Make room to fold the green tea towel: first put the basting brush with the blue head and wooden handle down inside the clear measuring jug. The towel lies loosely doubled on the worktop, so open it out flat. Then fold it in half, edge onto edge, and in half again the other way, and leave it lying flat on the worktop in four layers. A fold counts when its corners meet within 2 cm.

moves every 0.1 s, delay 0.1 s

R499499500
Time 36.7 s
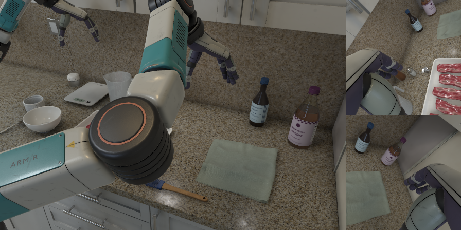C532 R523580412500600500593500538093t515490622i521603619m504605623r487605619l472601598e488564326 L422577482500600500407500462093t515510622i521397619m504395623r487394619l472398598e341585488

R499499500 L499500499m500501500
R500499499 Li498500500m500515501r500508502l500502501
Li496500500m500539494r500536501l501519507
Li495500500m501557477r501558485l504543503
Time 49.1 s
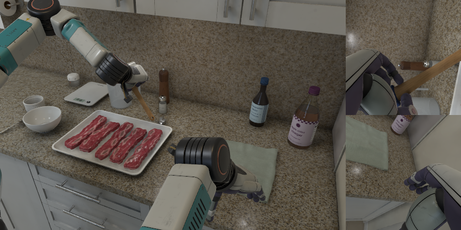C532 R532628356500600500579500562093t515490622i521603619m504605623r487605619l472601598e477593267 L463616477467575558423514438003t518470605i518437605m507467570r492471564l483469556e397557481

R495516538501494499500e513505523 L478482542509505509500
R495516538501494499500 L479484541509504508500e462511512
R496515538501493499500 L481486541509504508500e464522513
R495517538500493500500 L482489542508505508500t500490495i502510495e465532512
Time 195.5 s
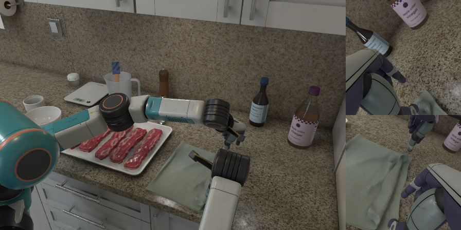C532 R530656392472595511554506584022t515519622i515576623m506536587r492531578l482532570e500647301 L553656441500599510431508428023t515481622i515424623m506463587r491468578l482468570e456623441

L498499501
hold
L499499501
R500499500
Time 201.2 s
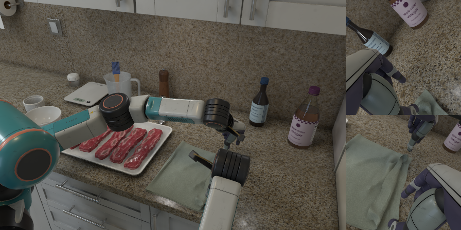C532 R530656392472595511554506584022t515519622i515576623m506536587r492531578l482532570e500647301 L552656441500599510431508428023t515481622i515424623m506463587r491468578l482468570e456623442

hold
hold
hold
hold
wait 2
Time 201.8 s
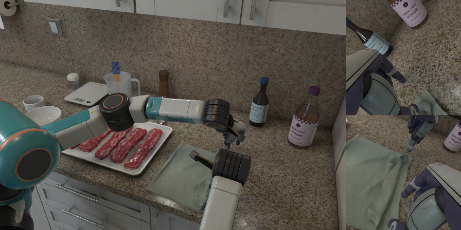C532 R530656393472595511554506584022t515519622i515576623m506536587r492531578l482532570e500647301 L552657441500599510431508428023t515481622i515424623m506463587r491468578l482468570e456623442

R500500500 L500500500
R500500499 L500500499
L500499499
L500499499
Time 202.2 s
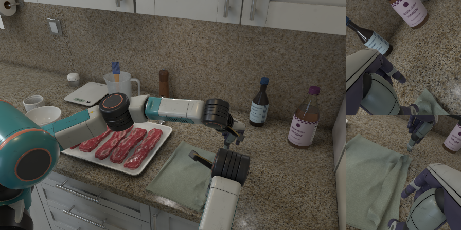C532 R530656393472595511554506584022t515519622i515576623m506536587r492531578l482532570e500647301 L552657441500599510431508428023t515481622i515424623m506463587r491468578l482468570e456623442

hold
hold
R493502506501500498500 L490502502497500498500
R486505512501500496500 L481504503493499495500
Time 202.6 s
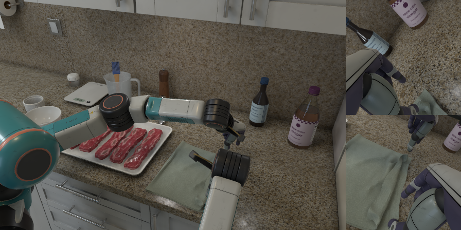C532 R530656392472595511554506584022t515519622i515576623m506536587r492531578l482532570e500647301 L553656441500599510431508428023t515481622i515424623m506463587r491468578l482468570e456623441

R479508517500500495500 L474506505489499493500e476502546
R477510519500500494500 L470508503488500493500e472505547
R477514519501500494500 L470511501488500493500e471508543
R480517518501500495500 L473516501489499495500
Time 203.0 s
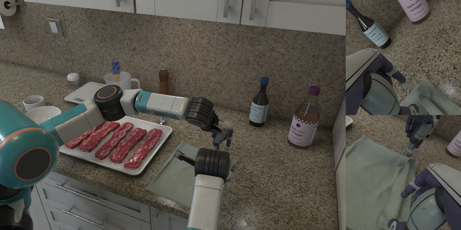C532 R523659399479597512555502584022t515519622i515576623m506536587r492531578l482532570e500648301 L543659442510599497432504427023t515481622i515424623m506463587r491468578l482468570e446624460

R487520513 L482521499493500497500
R494521507500500499500 L491522496
R501518502 L499519496500499500500
R505514500 L504515497500498500500
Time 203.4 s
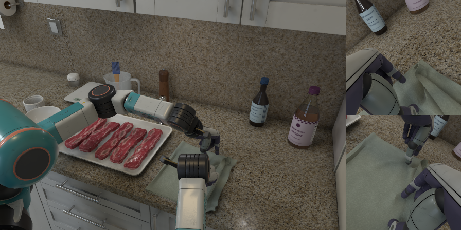C532 R517668405484598513555498583022t515519622i515576623m506536587r492531578l482532570e500652302 L535668440516598487432501426023t515481622i515424623m506463587r491468578l482468570e439630470

R509507497 L509508498500497500500
R512501494 L512502498500496500500
R514499492 L514500497500495500500
R513500491 L514499496500496500500
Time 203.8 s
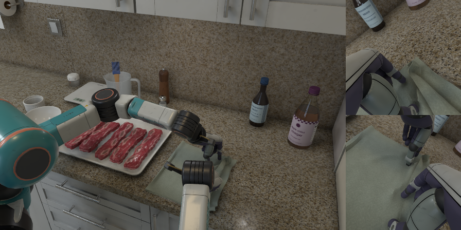C532 R521672404484598513555498584022t515519622i515576623m506536587r492531578l482532570e499654302 L539672440516598487436501423023t515481622i515424623m506463587r491468578l482468570e442632467

R512500491 L514499497500496500500
R512499491 L514499497500496500500
R512499492 L513499498500496500500
R511499492 L512499499501496500500
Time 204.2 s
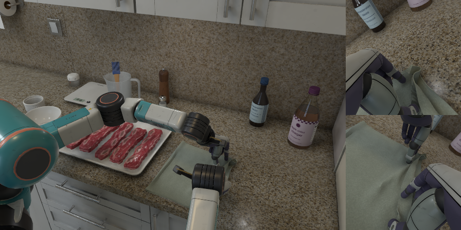C532 R527672400484598513555498584022t515519622i515576623m506536587r492531578l482532570e499654300 L545672439517598488441500419023t515481622i515424623m506463587r491468578l482468570e447632461

R510498491 L512500500501496500500e509497485
R510498491 L511499501501495500500
R510496492 L512496501500495500500
R510494492 L512495500500496500500
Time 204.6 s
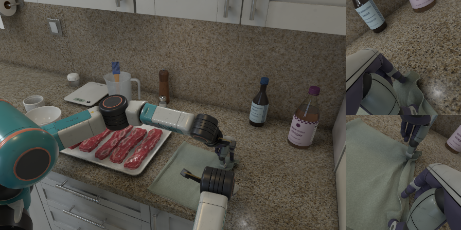C532 R531672397484598513555498584022t515519622i515576623m506536587r492531578l482532570e499654298 L550672439517598490447501415023t515481622i515424623m506463587r491468578l482468570e452632454

R507486494 L509486499
R504478496 L505477500
R502475498 L503475501500500499500
R501479499 L503480501
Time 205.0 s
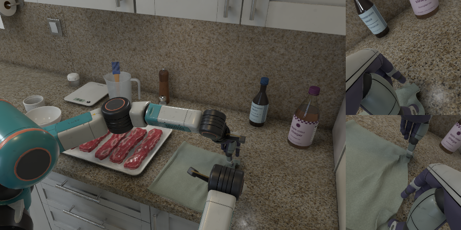C532 R535666394483598513555498584022t515519622i515576623m506536587r492531578l482532570e499651298 L555666439517598490450500414023t515481622i515424623m506463587r491468578l482468570e455630447

R501488499 L502488500
R500496500 L499496500
hold
hold
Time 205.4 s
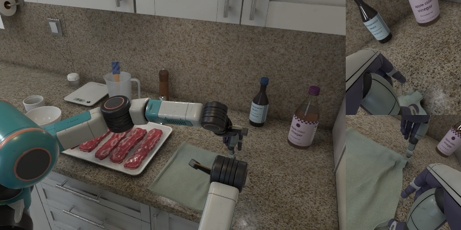C532 R536660394484598513555498584022t515519622i515576623m506536587r492531578l482532570e500649300 L555661439517598490450501414023t515481622i515424623m506463587r491468578l482468570e455627446

hold
hold
hold
hold
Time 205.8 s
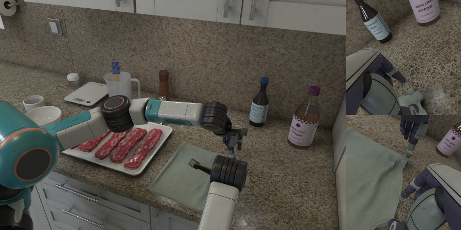C532 R536661394484598513555498584022t515519622i515576623m506536587r492531578l482532570e500649300 L555661439518598490450501414023t515481622i515424623m506463587r491468578l482468570e455627446

hold
L499499500
L500500501
hold
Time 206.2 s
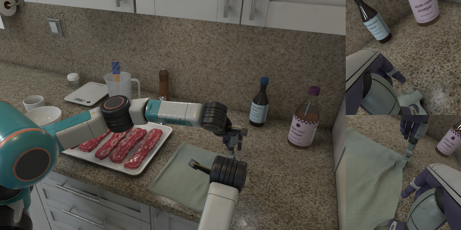C532 R535660393484598513555498584022t515519622i515576623m506536587r492531578l482532570e499649299 L555661439518598490449501414023t515481622i515424623m506463587r491468578l482468570e455627446

R499499499
L499499500
hold
hold
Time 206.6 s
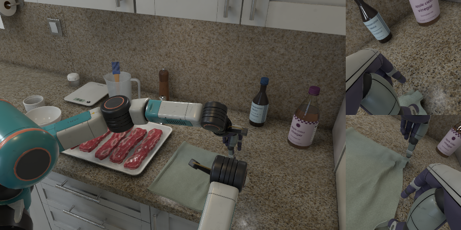C532 R535661394484598513555498584022t515519622i515576623m506536587r492531578l482532570e500649299 L555661439518598490450501414023t515481622i515424623m506463587r491468578l482468570e455627446

L500499499
hold
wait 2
R500499500
hold
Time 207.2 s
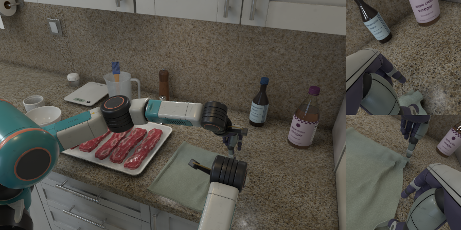C532 R535661394484598513555498584022t515519622i515576623m506536587r492531578l482532570e500649299 L555661439518598490450501414023t515481622i515424623m506463587r491468578l482468570e455627446

hold
hold
hold
hold
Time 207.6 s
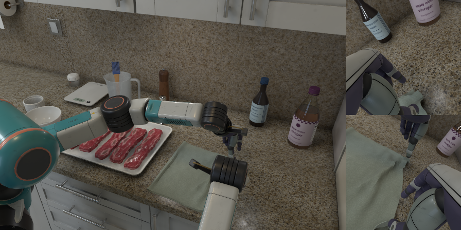C532 R535660394483598513555498584022t515519622i515576623m506536587r492531578l482532570e500649300 L555661439518598490450501414023t515481622i515424623m506463587r491468578l482468570e455627446

R500500499
hold
hold
hold
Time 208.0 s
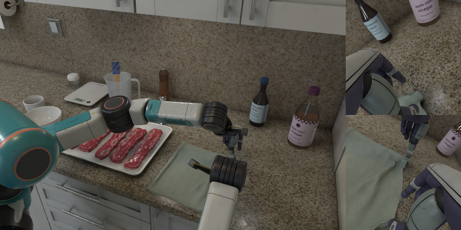C532 R535660394484598513555498584022t515519622i515576623m506536587r492531578l482532570e500649299 L556661439518598490450501414023t515481622i515424623m506463587r491468578l482468570e455628445

hold
hold
R499499501 L498499501
hold
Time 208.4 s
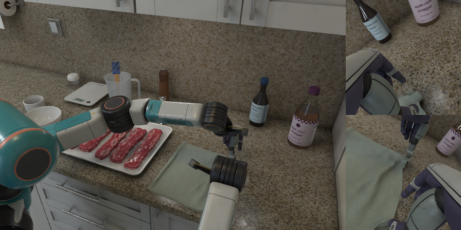C532 R536660394484598513555498584022t515519622i515576623m506536587r492531578l482532570e500649299 L556661439518598490450501414023t515481622i515424623m506463587r491468578l482468570e455628445

hold
hold
hold
hold
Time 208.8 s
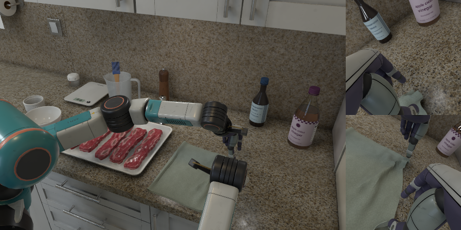C532 R536660394484598513555498584022t515519622i515576623m506536587r492531578l482532570e500649300 L555661439518598490450501414023t515481622i515424623m506463587r491468578l482468570e455627446

hold
R499499499 L499499500
hold
R500500501
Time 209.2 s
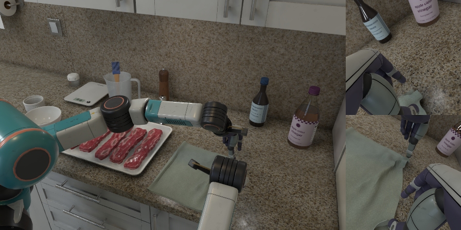C532 R535660393484598513555498584022t515519622i515576623m506536587r492531578l482532570e499649299 L555661439518598490450501414023t515481622i515424623m506463587r491468578l482468570e455627446

hold
L499499500
hold
hold
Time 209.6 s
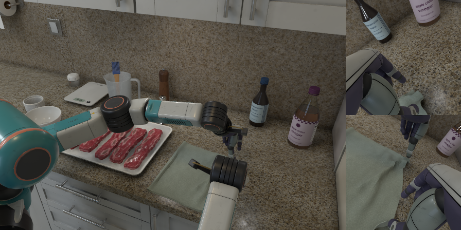C532 R535660394484598513555498584022t515519622i515576623m506536587r492531578l482532570e500649300 L555661439518598490450501414023t515481622i515424623m506463587r491468578l482468570e455628446

hold
hold
hold
hold
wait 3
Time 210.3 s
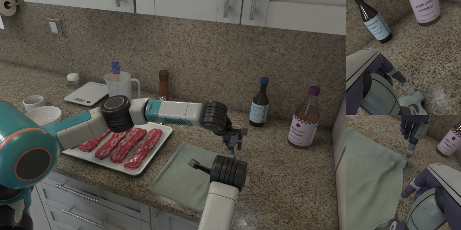C532 R536660394484598513555498584022t515519622i515576623m506536587r492531578l482532570e500649300 L555661439518598490450501414023t515481622i515424623m506463587r491468578l482468570e455628446

hold
R499499499 L499499498
hold
hold
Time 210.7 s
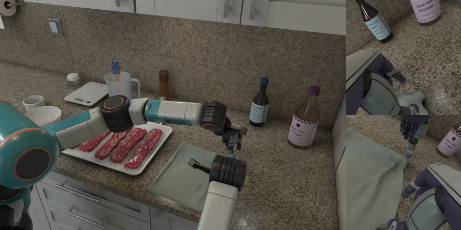C532 R535660394484598513555498584022t515519622i515576623m506536587r492531578l482532570e500649300 L555661439518598490450501414023t515481622i515424623m506463587r491468578l482468570e455628446

hold
hold
R500499499
hold
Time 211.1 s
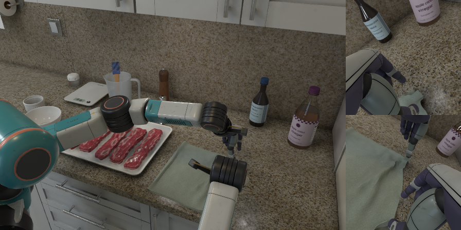C532 R536661394484598513555498584022t515519622i515576623m506536587r492531578l482532570e500649300 L555661439518598490450501414023t515481622i515424623m506463587r491468578l482468570e455628446

hold
R499499501
hold
hold
hold
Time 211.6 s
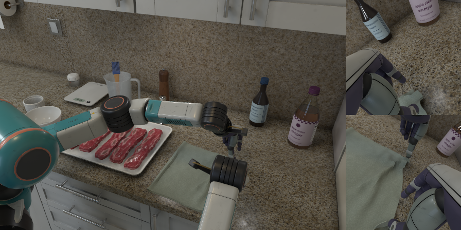C532 R536660394484598513555498584022t515519622i515576623m506536587r492531578l482532570e500649300 L555661439518598490450501414023t515481622i515424623m506463587r491468578l482468570e455628446

hold
hold
L499498500
R499500500
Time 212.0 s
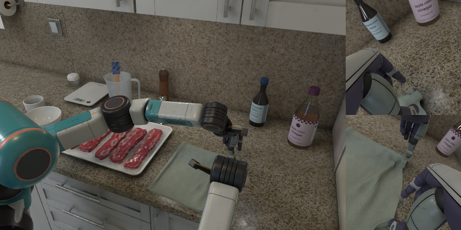C532 R535660393484598513555498584022t515519622i515576623m506536587r492531578l482532570e499649299 L555661439518598490449501414023t515481622i515424623m506463587r491468578l482468570e455628446

R500500501
hold
hold
hold
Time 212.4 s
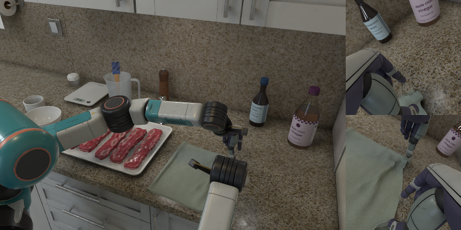C532 R536660394484598513555498584022t515519622i515576623m506536587r492531578l482532570e499649300 L555661439518598490450501414023t515481622i515424623m506463587r491468578l482468570e455628446

hold
hold
hold
hold
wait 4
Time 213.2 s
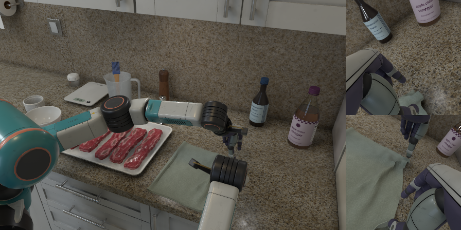C532 R536660394484598513555498584022t515519622i515576623m506536587r492531578l482532570e500649300 L555661440518598490450501414023t515481622i515424623m506463587r491468578l482468570e455628446

hold
hold
hold
hold
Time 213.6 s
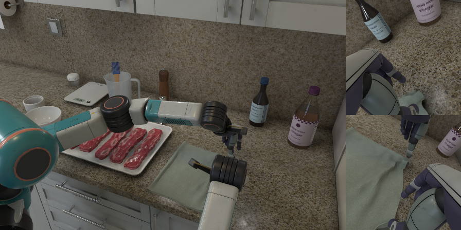C532 R535660394484598513554498584022t515519622i515576623m506536587r492531578l482532570e500649300 L555661440518598490450501413023t515481622i515424623m506463587r491468578l482468570e455628446

hold
hold
hold
hold
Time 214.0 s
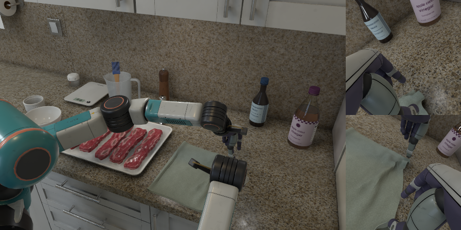C532 R535660394484598513555498584022t515519622i515576623m506536587r492531578l482532570e500649300 L555661440518598490450501413023t515481622i515424623m506463587r491468578l482468570e455628446

hold
hold
hold
hold
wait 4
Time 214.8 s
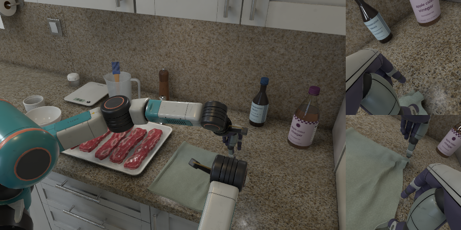C532 R536660394484598513555498584022t515519622i515576623m506536587r492531578l482532570e500649300 L555661440518598490450501413023t515481622i515424623m506463587r491468578l482468570e455628446

hold
R499499498 L499499498
hold
hold
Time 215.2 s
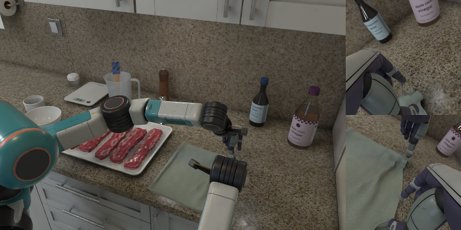C532 R535660393484598513555498584022t515519622i515576623m506536587r492531578l482532570e499649299 L555661439518598490450501414023t515481622i515424623m506463587r491468578l482468570e455628446

hold
R499499501 L499499501
hold
hold
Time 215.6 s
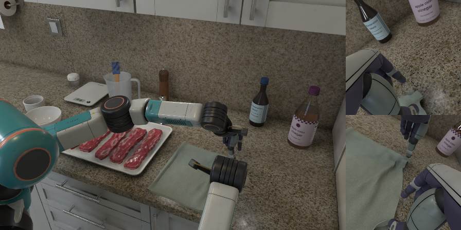C532 R535660394484598513555498584022t515519622i515576623m506536587r492531578l482532570e499649299 L555661439518598490450501414023t515481622i515424623m506463587r491468578l482468570e455628446

hold
hold
hold
hold
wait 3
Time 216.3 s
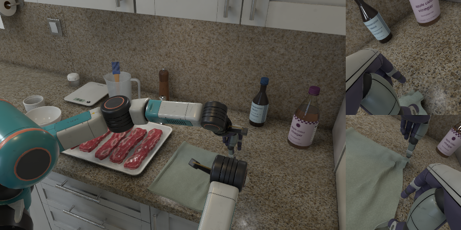C532 R536660394484598513555498584022t515519622i515576623m506536587r492531578l482532570e500649300 L555661439518598490450501414023t515481622i515424623m506463587r491468578l482468570e455628446

hold
hold
R499499499
hold
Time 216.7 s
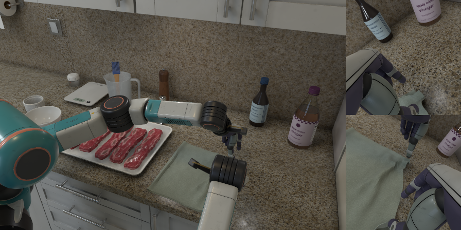C532 R535660394484598513555498584022t515519622i515576623m506536587r492531578l482532570e500649300 L555661440518598490450501413023t515481622i515424623m506463587r491468578l482468570e455628446

R500500498
hold
hold
hold
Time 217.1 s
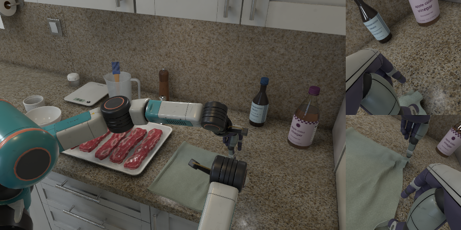C532 R535660394484598513555498584022t515519622i515576623m506536587r492531578l482532570e499649299 L556661439518598490450501414023t515481622i515424623m506463587r491468578l482468570e455628445

hold
hold
R499499501 L498499501
hold
hold
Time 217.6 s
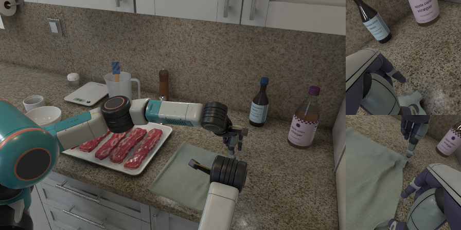C532 R535660394484598513555498584022t515519622i515576623m506536587r492531578l482532570e500649299 L555661439518598490450501414023t515481622i515424623m506463587r491468578l482468570e455628446

hold
hold
hold
hold
